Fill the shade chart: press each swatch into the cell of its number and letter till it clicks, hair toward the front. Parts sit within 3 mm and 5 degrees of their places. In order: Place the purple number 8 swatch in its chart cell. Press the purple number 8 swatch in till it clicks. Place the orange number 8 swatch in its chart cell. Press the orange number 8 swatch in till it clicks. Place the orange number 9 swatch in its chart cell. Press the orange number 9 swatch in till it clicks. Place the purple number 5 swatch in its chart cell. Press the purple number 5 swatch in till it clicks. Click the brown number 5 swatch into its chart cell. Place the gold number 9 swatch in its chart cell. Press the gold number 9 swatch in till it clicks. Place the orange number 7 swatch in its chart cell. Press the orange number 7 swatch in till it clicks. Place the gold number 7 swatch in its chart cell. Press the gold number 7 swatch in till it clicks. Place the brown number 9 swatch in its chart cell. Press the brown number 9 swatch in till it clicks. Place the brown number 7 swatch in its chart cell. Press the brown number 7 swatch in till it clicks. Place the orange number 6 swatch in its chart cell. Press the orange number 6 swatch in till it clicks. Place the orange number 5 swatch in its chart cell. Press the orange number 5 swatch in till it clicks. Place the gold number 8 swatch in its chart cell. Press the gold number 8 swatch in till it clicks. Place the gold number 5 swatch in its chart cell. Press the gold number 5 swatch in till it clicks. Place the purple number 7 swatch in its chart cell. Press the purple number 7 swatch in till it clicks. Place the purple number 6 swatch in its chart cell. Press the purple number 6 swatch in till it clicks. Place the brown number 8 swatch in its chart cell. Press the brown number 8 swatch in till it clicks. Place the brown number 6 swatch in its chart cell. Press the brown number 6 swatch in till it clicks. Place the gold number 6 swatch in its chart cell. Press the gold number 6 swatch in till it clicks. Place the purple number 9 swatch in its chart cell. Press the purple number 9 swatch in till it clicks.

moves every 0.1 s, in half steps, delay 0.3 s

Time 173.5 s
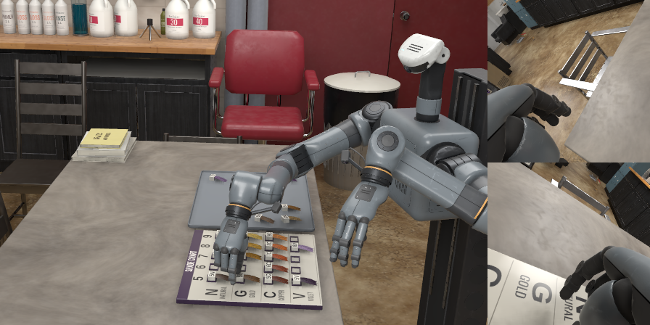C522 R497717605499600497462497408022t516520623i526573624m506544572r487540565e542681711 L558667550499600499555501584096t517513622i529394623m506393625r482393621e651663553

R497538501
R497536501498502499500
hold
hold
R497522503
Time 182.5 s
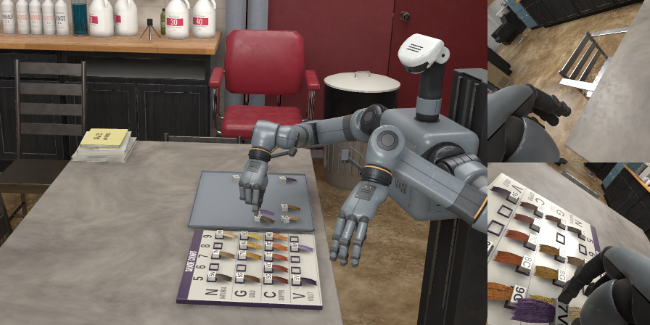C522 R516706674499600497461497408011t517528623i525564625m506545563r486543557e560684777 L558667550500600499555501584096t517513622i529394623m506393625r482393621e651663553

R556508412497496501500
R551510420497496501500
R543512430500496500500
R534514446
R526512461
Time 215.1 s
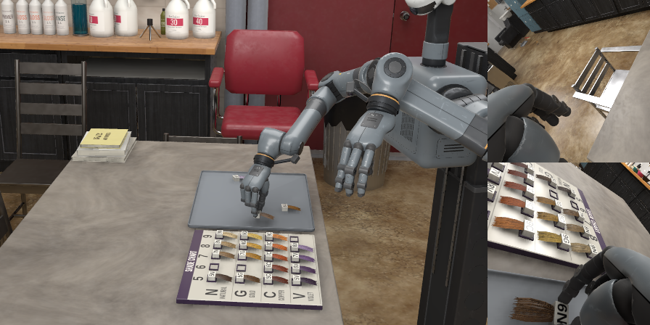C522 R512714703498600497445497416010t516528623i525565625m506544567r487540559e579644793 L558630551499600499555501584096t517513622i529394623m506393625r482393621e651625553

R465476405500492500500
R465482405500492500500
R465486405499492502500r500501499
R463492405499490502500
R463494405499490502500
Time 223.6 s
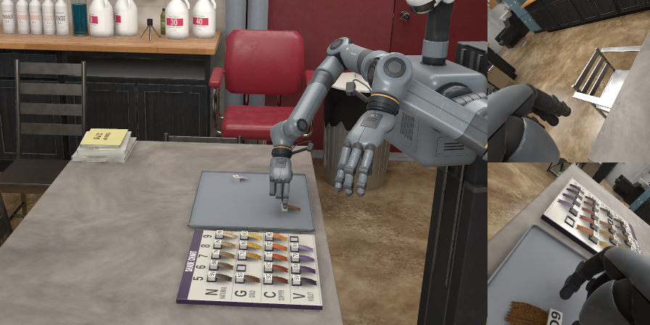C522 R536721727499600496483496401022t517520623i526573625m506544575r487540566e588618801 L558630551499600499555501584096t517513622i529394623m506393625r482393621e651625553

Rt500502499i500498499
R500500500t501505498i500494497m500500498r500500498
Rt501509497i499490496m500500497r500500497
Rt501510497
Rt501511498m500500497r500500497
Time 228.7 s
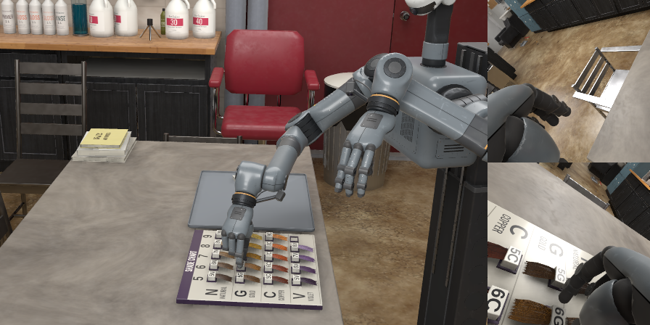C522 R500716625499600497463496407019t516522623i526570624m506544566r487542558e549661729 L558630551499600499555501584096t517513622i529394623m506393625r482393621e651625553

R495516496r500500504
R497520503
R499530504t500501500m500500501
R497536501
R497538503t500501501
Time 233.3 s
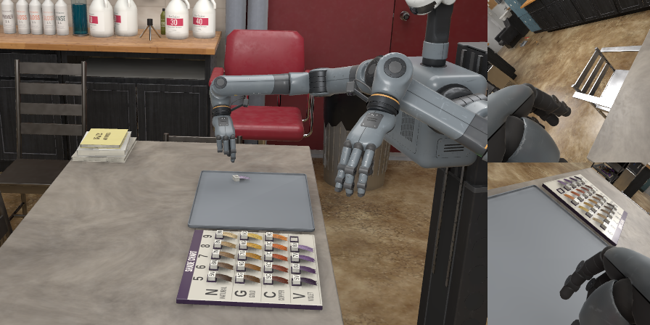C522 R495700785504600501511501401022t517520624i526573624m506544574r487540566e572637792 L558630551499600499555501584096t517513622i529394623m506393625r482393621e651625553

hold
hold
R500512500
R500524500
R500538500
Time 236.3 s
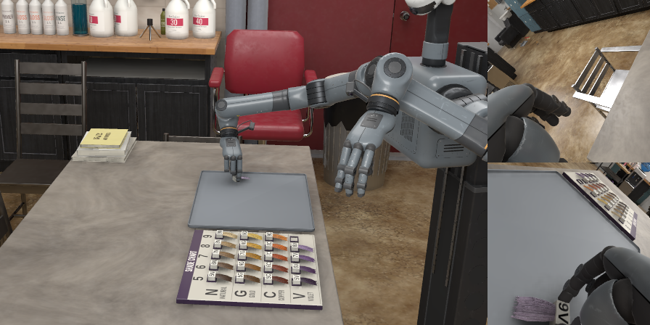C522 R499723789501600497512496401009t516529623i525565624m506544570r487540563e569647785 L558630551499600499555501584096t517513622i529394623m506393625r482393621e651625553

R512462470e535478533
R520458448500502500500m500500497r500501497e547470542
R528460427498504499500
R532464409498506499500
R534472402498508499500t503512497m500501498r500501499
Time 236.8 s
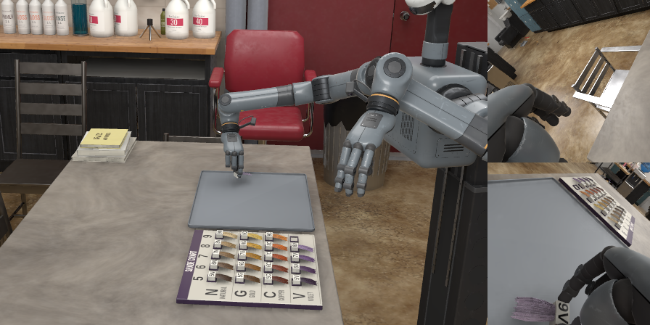C522 R502714780501600497511497401009t516529623i525565625m506544566r487541558e576643792 L558630551500600499555501584096t517513622i529394623m506393625r482393621e651625553

R537478401498508499500
R537482401498510499500
R535486400498510499500r500501499
R535488400498510499500e512482508
R535490400498512499500e506482506
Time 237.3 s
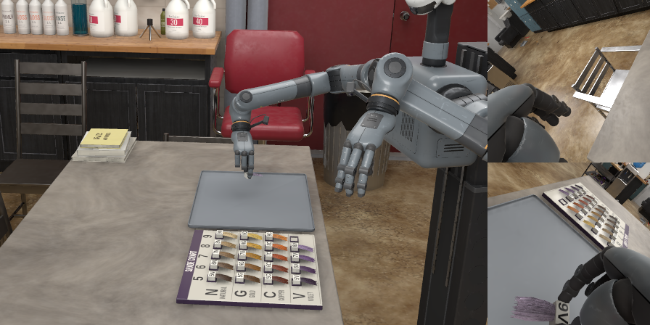C522 R511708754501600497503497400010t516529623i525565625m506545564r487542557e587636799 L558630550500600499555501584096t517513622i529394623m506393625r482393621e651625553

R535492400498514499500
R535494400498514499500
R535496400498514499500
R535498400498514499500
R535500400500514500500
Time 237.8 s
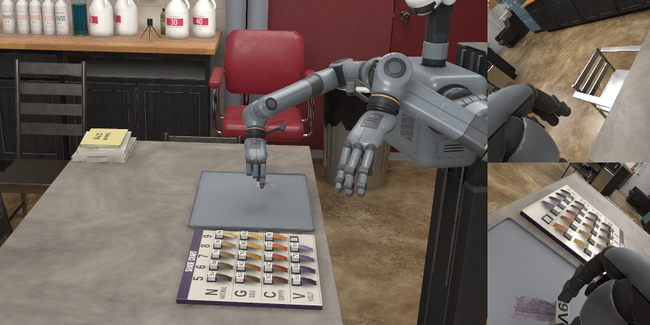C522 R519706729501600497492497400010t516529623i525565625m506545564r486543556e589633800 L558630550500600499555501584096t517513622i529394623m506393625r482393621e651625553

R537500399499514502500
R537502399497512501500
R535504400498512499500
R535506400500512500500
R534508402499512502500
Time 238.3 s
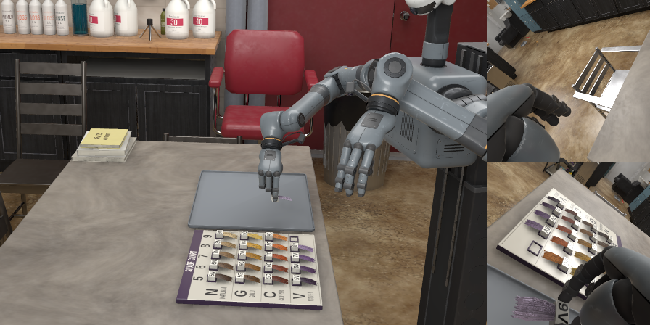C522 R529706699500600497479497402010t516529623i525565625m506545564r486543556e585643796 L558630550499600499555501584096t517513622i529394623m506393625r482393621e651625553

R531510411499510502500
R526512424500508500500
R520514441500506500500
R515514457499506502500
R509514474
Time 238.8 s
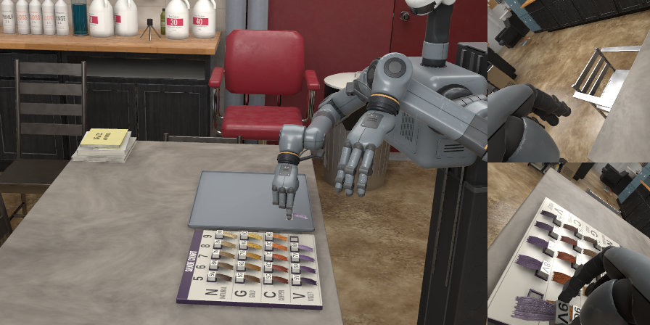C522 R536708676500600497470497405010t516529623i525565625m506545564r486543556e581663782 L558630550499600499555501584096t517513622i529394623m506393625r482393621e651625553

R504512489500502500500
R501506496
hold
hold
hold
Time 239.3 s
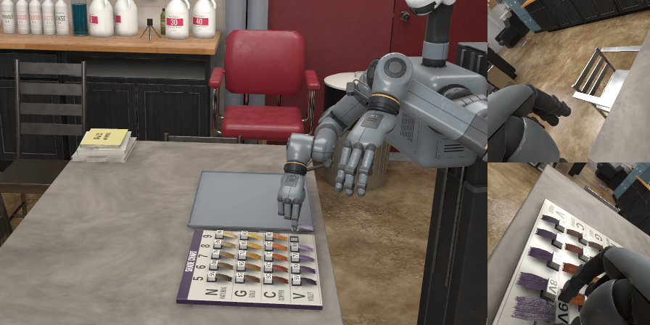C522 R539711670499600497467497406010t516529623i525565625m506545564r486543556e581669776 L558630550499600499555501584096t517513622i529394623m506393625r482393621e651625553

R500520506500506500500
R500538511500512500500
R502536507
R501528503500504500500
R499520502
R498512499t503509498i499491498
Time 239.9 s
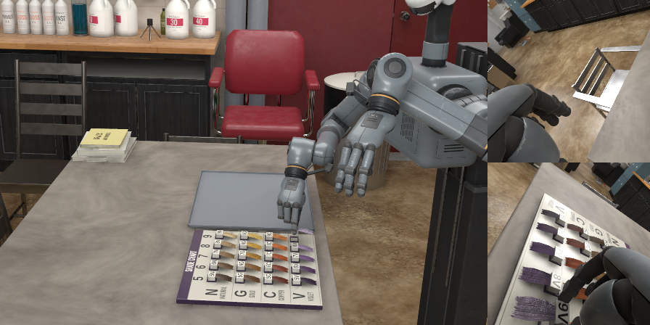C522 R539717671499600497462497408010t516529623i525565625m506545564r486543556e585671776 L558630550499600499555501584096t517513622i529394623m506393625r482393621e651625553

R498506499t501503499i500497499
Rt500499500i500501500
R500500500t500499500i500502500
R500494500t500499500i500502500
R500482500t500498500i500503500
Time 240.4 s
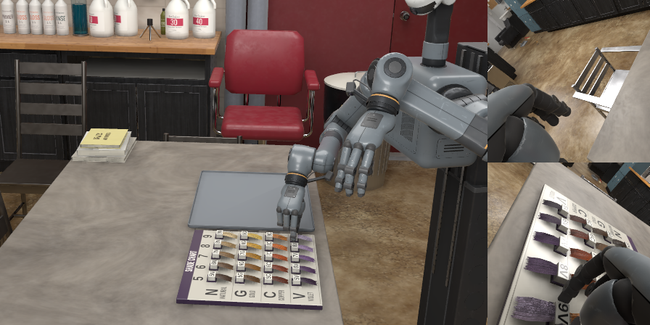C522 R539720671499600497461497408011t516528623i525565625m506545564r486543556e586672776 L558630551499600499555501584096t517513622i529394623m506393625r482393621e651625553

R499472496t500494500i500506500m500500502r500499502
R490478475t501494500m500499505r500499505
R481492457m500498507r500499505
R483504464m500499507r500499505
R491512482t500499500m500500506r500499505
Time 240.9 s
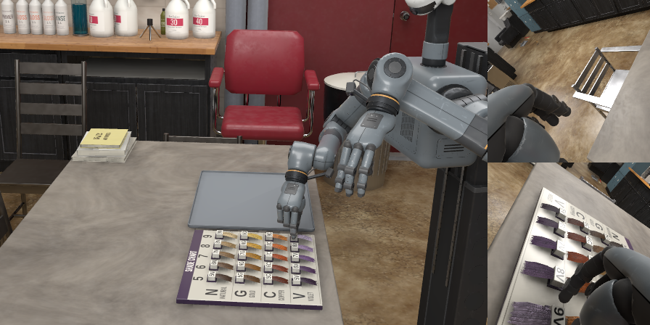C522 R538716669499600497461497408020t516522623i526572625m506545566r487542558e583672774 L558630551499600499555501584096t517513622i529394623m506393625r482393621e651625553

R498516495r500499505
R499522502
R499530502m500500501
R497538501m500500501
hold
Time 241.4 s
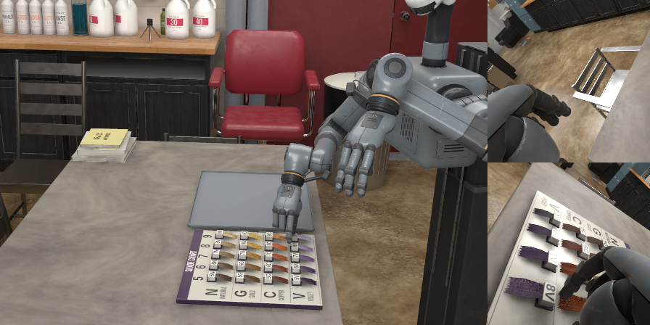C522 R535717664499600497461497408023t517519623i526573625m506544574r487540566e580674769 L558630551499600499555501584096t517513622i529394623m506393625r482393621e651625553

R499536504498500499500t500502501
R500536506
R500536506t500503501
R500534506t500503501
R501522504t500503501
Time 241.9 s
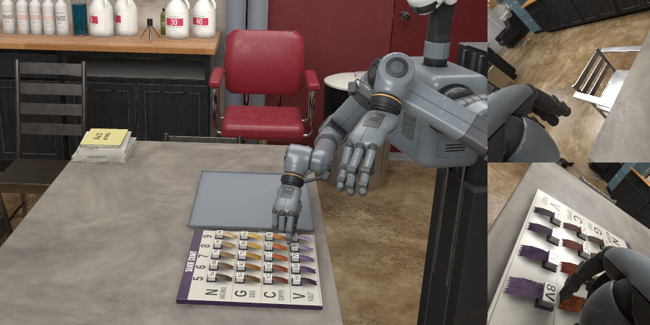C522 R535717663499600498461498408024t517518623i526573625m506544575r487540566e579674769 L559630551499600499555501584096t517513622i529394623m506393625r482393621e651625553

R501506504t500503501
R501486504t501503501
R501464504t500499501i500503500
R492446510t500491500i501509500
R481442519t500489499i501510500
R463442534t500491499
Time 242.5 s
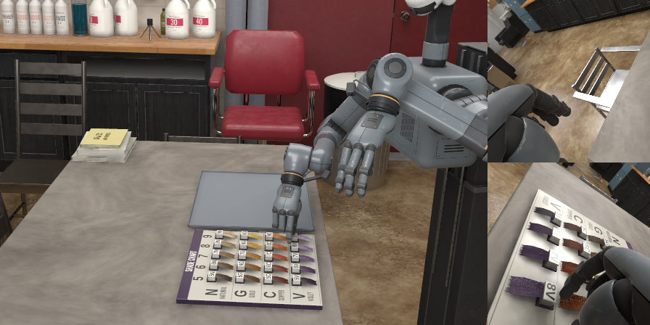C522 R535715664500600497461497408021t517521624i526573625m506544575r487540566e579673770 L558630550500600499555501584096t517513622i529394623m506393625r482393621e651625553

R449444550i500503500
R443448561
R442452569
R446456575
R451460578
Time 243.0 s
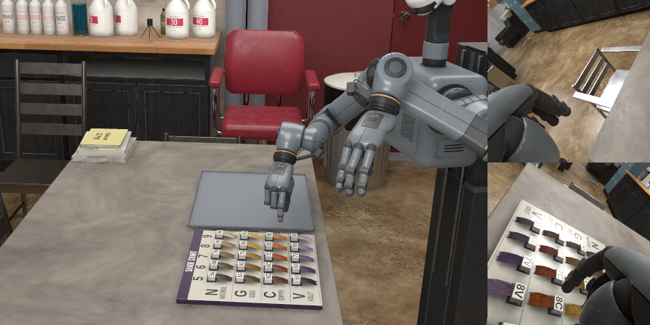C522 R526700673499600496461496408037t517510624i527583625m506544575r487540566e575663778 L558630550499600499555501584096t517513622i529394623m506393625r482393621e651625553

R461466575e515458537
R472474567
R483482549
R489488532
R494494517
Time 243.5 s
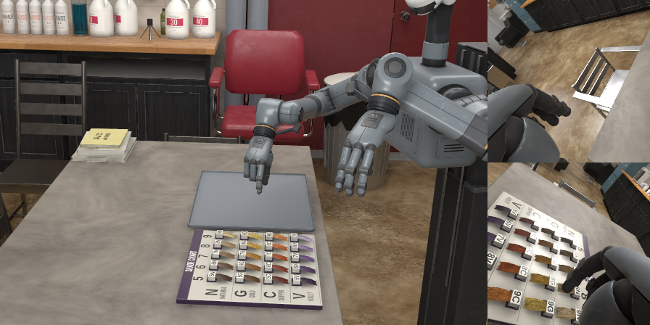C522 R514688695499600496461496408037t517510624i527583625m506544575r487540566e577651789 L558630550499600499555501584096t517513622i529394623m506393625r482393621e651625553

hold
hold
hold
hold
hold
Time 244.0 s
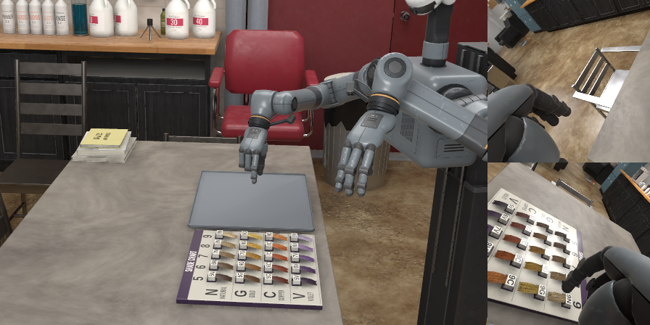C522 R512686699499600496461496408037t517510624i527583625m506544575r487540566e579648791 L558630550499600499555501584096t517513622i529394623m506393625r482393621e651625553

hold
hold
hold
hold
hold
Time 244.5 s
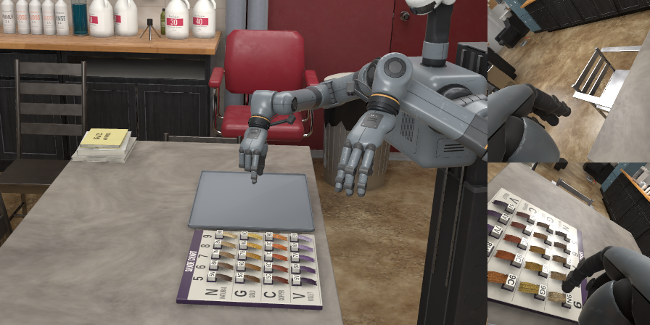C522 R512687699499600496461496408037t517510624i527583625m506544575r487540566e578648791 L558630550499600499555501584096t517513622i529394623m506393625r482393621e651625553

hold
hold
hold
hold
hold
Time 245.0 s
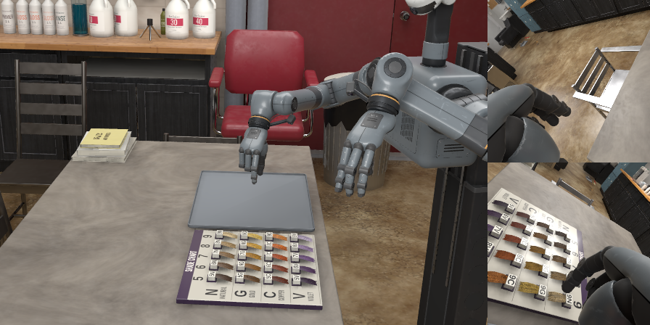C522 R512687699499600496461496408037t517510624i527583625m506544575r487540566e578648791 L558630550499600499555501584096t517513622i529394623m506393625r482393621e651625553

done
